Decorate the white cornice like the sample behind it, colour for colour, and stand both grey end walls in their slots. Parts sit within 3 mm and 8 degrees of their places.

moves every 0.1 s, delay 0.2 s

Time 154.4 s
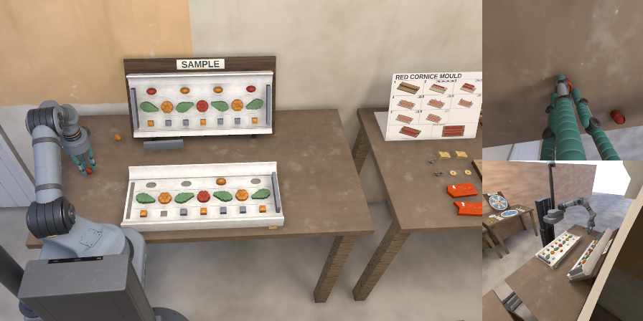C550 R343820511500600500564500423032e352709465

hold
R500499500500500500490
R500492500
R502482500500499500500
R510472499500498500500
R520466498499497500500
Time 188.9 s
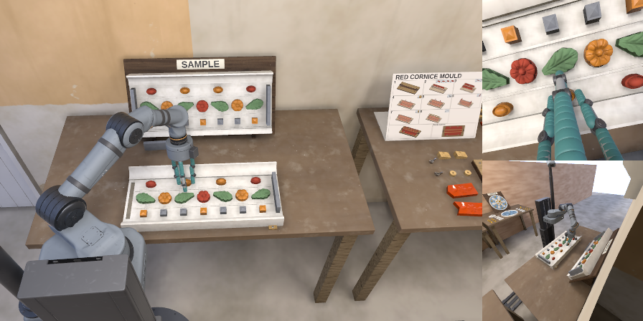C550 R447813486506596473415490448049e412714464

R500499501500500500500
R500496501
R500494501
R500495501
R500498501
R500501501500500501500
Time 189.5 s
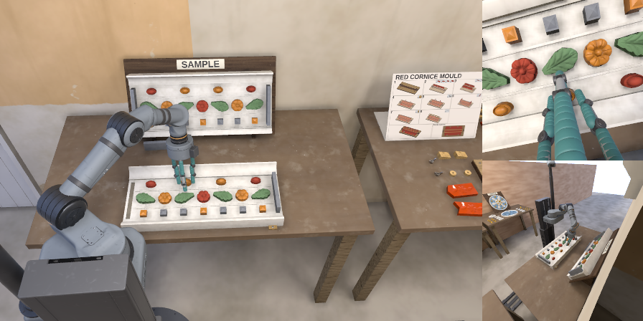C550 R447811487505596473415490448049e412713464

R500503501
R500504500
R500505500
R500506500
hold
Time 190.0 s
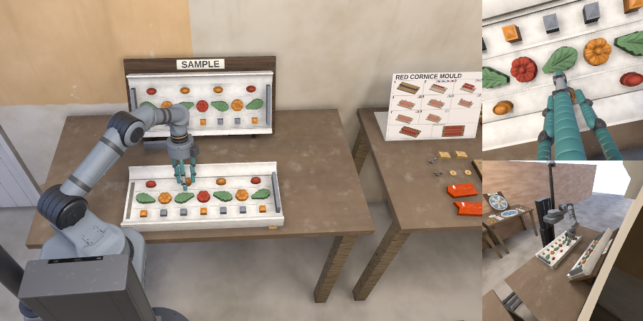C550 R447811487504596473415489448049e412714464

R500501501
hold
hold
hold
hold
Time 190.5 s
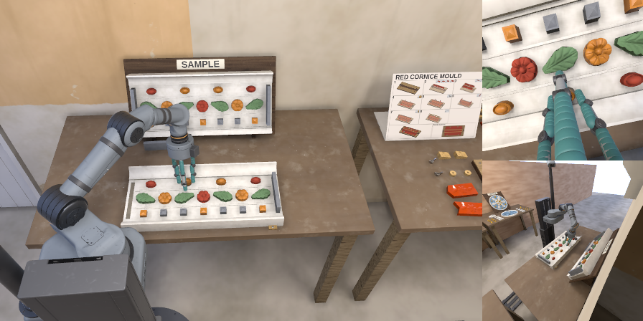C550 R447811487504596473415489448049e412714465

hold
hold
R500502500
R500503499
hold
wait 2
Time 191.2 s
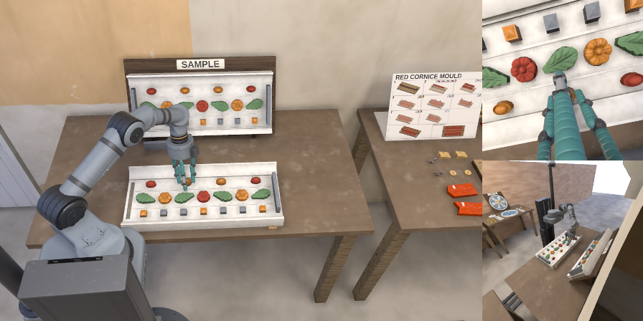C550 R447811487505596473415490448049e412714464

R500504500
R500504499
R500503498
R500503499
R499504500
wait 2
R500504501
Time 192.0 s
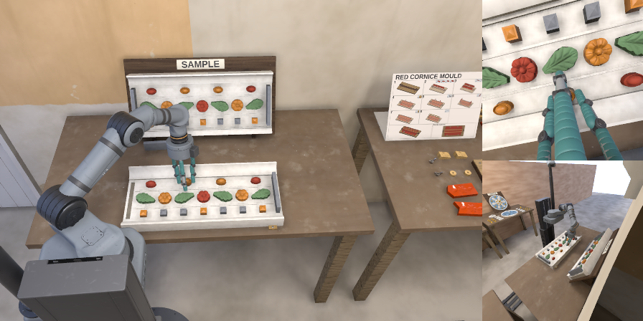C550 R447811487505596473415490448049e412714464

R500504502
hold
R501504501
R502504501
hold
R502503501
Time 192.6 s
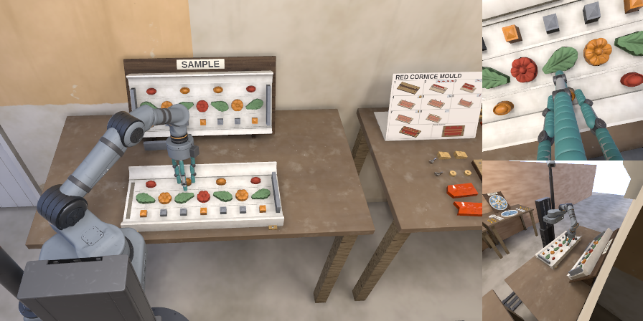C550 R447811487505596473415489448049e412714465

R502503500
R502503499
hold
R501503499
R500503498
hold
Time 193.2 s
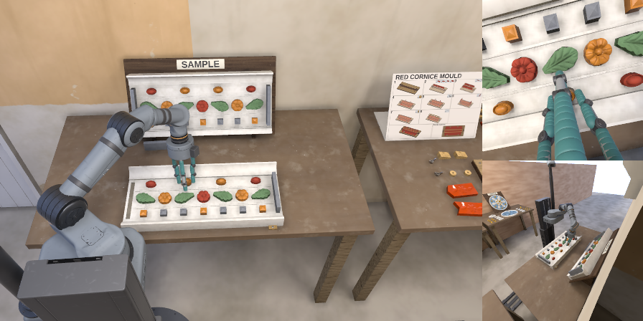C550 R447811487504596473416489448049e412714464

R499503499
R500503500
R500504500
R500504499
R500504499499501500500
hold
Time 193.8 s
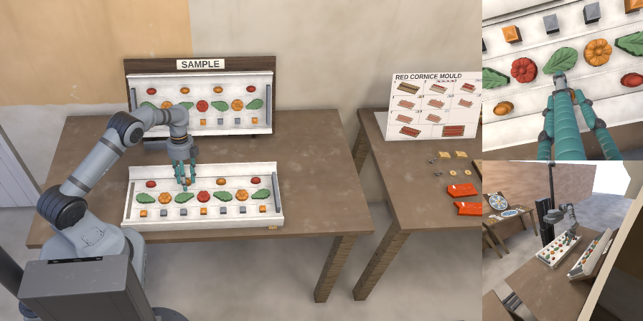C550 R447812487505596473415490448048e412713464

hold
R500504499500500500500
hold
R500503499500500500500
R501503500
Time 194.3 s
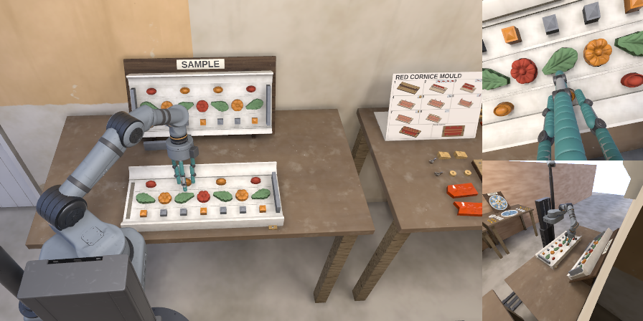C550 R447812486505596473415490448048e412713464

hold
R500504499
hold
R500503499
R500503499
hold
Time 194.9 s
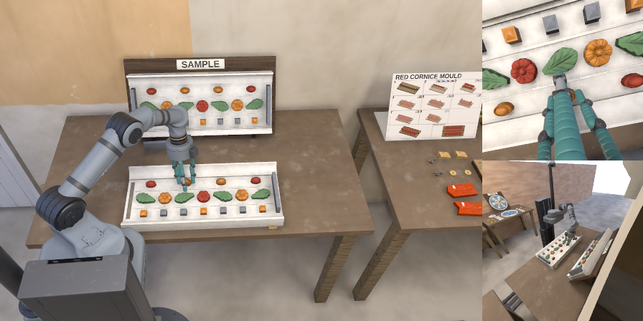C550 R447812486506596474415491448048e412713464

hold
R499504499
R499504500
hold
R500504502
hold
R500504503
